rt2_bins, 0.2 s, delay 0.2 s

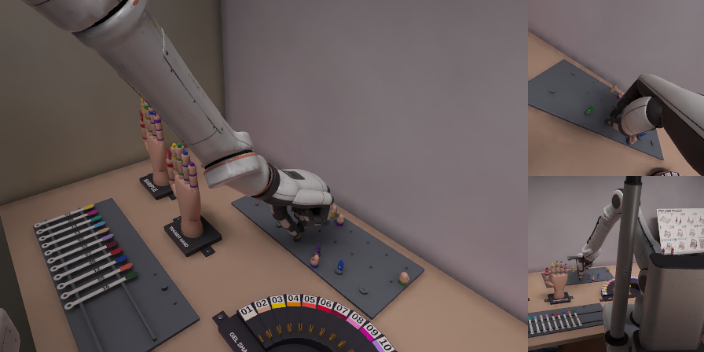R 679 284 46, 16 3 -99, 97 17 16, 0, tips 21 58 176, 23 76 178, 9 62 99, -14 57 88, -30 57 79. Base. Camera 372 -213 548, 34 77 -54, 92 -40 2

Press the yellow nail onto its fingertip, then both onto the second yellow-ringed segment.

0 128 128 131 128 128 128 255 128 128 128 128 128 128 128 128 127 127 128 127 128 128 127 128 128 128
